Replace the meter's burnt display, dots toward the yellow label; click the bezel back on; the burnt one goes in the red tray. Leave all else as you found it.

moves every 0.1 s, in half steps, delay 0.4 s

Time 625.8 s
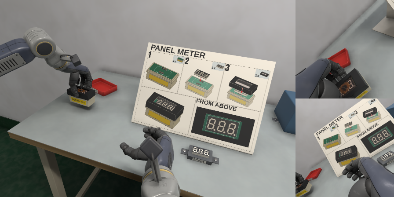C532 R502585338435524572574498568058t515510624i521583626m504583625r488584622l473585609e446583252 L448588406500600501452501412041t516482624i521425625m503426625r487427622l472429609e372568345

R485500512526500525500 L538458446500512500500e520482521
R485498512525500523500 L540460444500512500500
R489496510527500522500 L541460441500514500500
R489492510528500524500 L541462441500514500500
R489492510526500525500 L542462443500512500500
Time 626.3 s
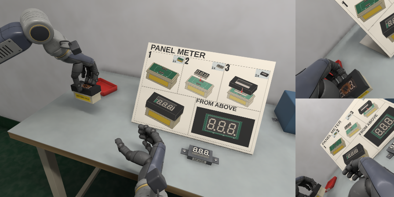C532 R498585342433492574574498567058t515510624i521583626m504583625r488584622l473585609e444581253 L457577394500600501444501417041t515482624i521425625m503426625r487428621l472429609e375562351

R487490511526500525500 L542462443500512500500e536474525
R487490511526500525500 L541464441500512500500e538470525
R487488511528500524500 L541464441500512500500e541474522
R489488510527500522500 L541464441500512500500e547474520
R489488510525500523500 L541466441500512500500e549472519
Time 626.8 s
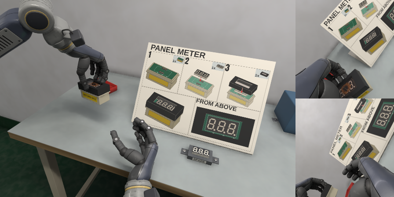C532 R495582345439459568574499567058t515510624i521583626m504583625r488584622l473585609e444578258 L469567378500600501434501425041t515482624i521425625m503425625r487429621l472429609e384557357

R488488508526500525500 L541466441498512501500
R488486508526500525500 L538468446500512500500
R490486508522500522500 L532472453500510500500
R491490505518500515500 L522478467500506500500
R495492504512500511500 L514486478500504500500
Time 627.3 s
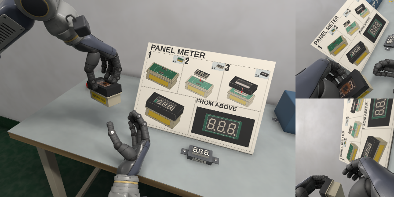C532 R492577348453428552575500566058t515510624i521583626m504583625r488584622l473585609e446574264 L481557361500600501425500434041t515482624i521425625m503425625r487430621l472429609e397549363

hold
L501496496m501515495r501503500
hold
hold
hold
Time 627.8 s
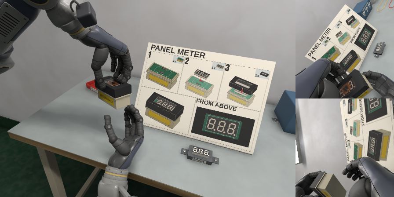C532 R491575350462418543575500566058t515510624i521583626m504583625r488584622l473585609e448572267 L486554355500600501422501437041t515482624i521425625m503425625r487430621l472429609e405546364

R497492497495500498500
R496486499490500495500
R491476503487500492500
R486468507484500491500
R484466510490500495500
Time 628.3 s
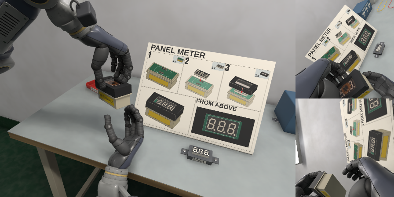C532 R491574350461420545575501566058t515510624i521583626m504583625r488584622l473585609e447572267 L486554356500600501422501437041t514482624i521425625m504425625r488429621l472429609e405546364

R486470513t500505500i500496500m500496500r500496500l500496500
R488474515500500500500i500495500m500495500r500495500
R489480510t500505500i500495500m500495500r500495500l500496500
R493486505t500504500i500495500m500495500r500495500l500496500
Rt500504500i500495500m500495500r500495500l500496500
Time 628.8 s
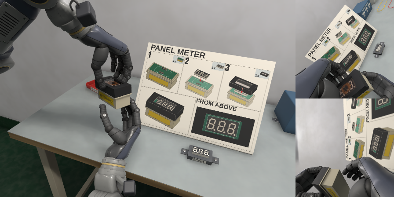C532 R487568353457426552575503566057t515511624i521583626m504583625r488583622l473584609e439568265 L486554355500600501422501437041t514482624i522425625m504425625r488429621l472429609e405546364

R499498498t500504500i500495500m500495500r500495500l500496500
Rt500504500i500494500m500495500r500495500l500496500
Rt500504500i500494500m500495500r500495500l500496500
Rt500507499i500496499m500498499r500494500l500494500
Rt502525494i500488497m500494498r500497499
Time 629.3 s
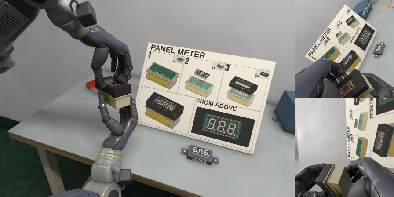C532 R486565355457426552575503566041t515518624i521574626m504574626r488574622l472577609e438567266 L486554355500600501422501437041t514482624i521425625m504425625r488429621l472429609e405546364

Rt504540485i499480494m500490496r500494498
Rt505543482i499478493m500489496r500493498
Rt505544482i499475492m500486496r501494498l500498500
Rt504543482l500497500
Rm501486496 L501490496
Rr500494499 L499482498t504456483r500504500
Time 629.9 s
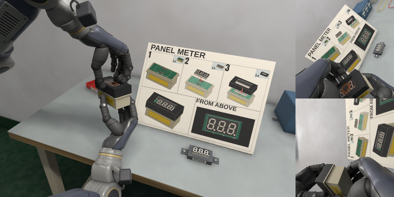C532 R486565355457426552575503566036t515521624i521572625m504572625r487572622l472570609e438567266 L486554355500600501422500437041t515482624i521425625m504425625r488430621l472429609e405546364

L498468501501502497500e500476506
Re501496504 L495456504e491456512
L486456522503502501500e474450511
L477462544503500503500e468464507
L464482566503500503500e456494501
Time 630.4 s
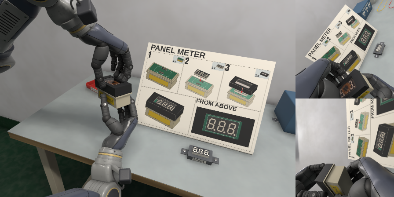C532 R486565355457426552575503566035t516522624i521572625m504572625r488572621l472568609e438567266 L486551356500600501422501437041t515482624i521425625m504425626r488430621l472429609e406543365

L456506581505502502500e443516495
L451534579506502504500
L452554568508502504500
L455572547507502502500
L463586528505502502500
